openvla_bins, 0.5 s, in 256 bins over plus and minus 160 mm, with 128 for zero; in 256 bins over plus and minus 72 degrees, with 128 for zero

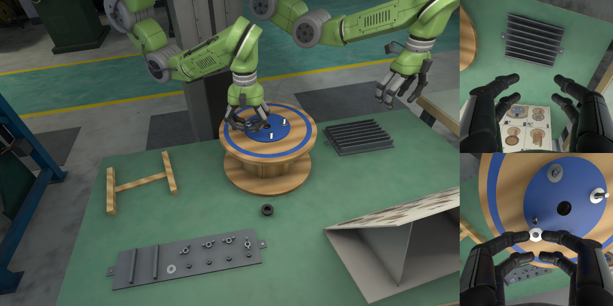R 51 -73 751, 9 72 69, 97 8 -21, 15, tips 18 -16 131, 18 15 131, -18 11 130, -18 -11 130. L 493 -162 763, 8 72 69, 94 -29 19, 55, tips 18 36 147, 18 -36 147, -18 -36 147, -18 36 147. Base. Camera 660, -9 -72 -68

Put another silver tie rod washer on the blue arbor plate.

131 130 143 128 128 128 1 128 128 128 128 128 128 128 128 128 128 128 128 128 128 128 128 128 128 113 128 128 128 128 128 128 128 128 128 128 128 128 128 128 128
